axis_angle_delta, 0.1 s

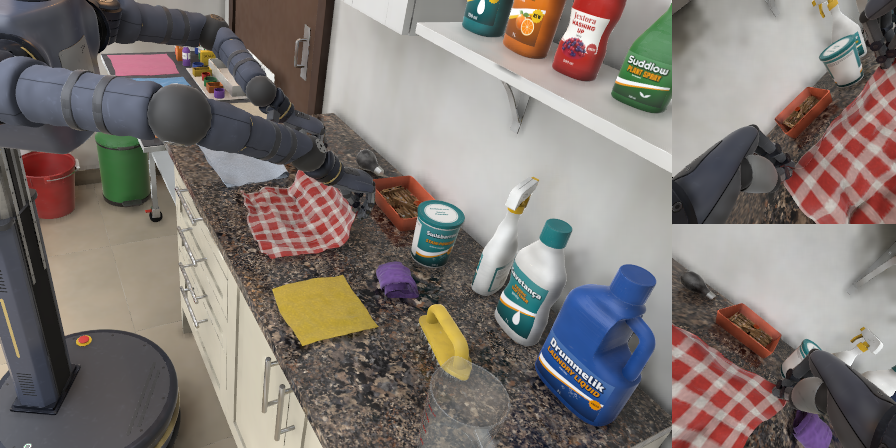R 713 -17 841, 19 10 -98, 87 44 22, 0, tips 14 50 123, 23 48 125, 4 52 127, -13 46 122, -27 49 110. L 606 211 839, 21 3 -98, -96 -17 -21, 0, tips 14 -46 123, 22 -54 127, 4 -49 125, -13 -47 122, -27 -49 109. Base. Camera 600 -1069 1509, 6 83 -56, 99 1 12

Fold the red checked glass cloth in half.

right position: -1.4 -0.6 0.8; rotation: 0.08 -0.24 0.97 2.0; thumb: 0.6 3.0 -1.7; index: -0.5 -1.9 -1.0; middle: 0.1 -1.5 -0.8; ring: 0.0 0.0 0.0; little: 0.0 0.0 0.0
left position: -1.1 -0.3 0.8; rotation: 0.50 -0.22 0.83 1.3; gripper: 0.0; thumb: 0.5 -3.2 -1.9; index: -0.3 2.4 -1.1; middle: 0.1 0.9 -0.5; ring: 0.0 0.0 0.0; little: 0.0 0.0 0.0
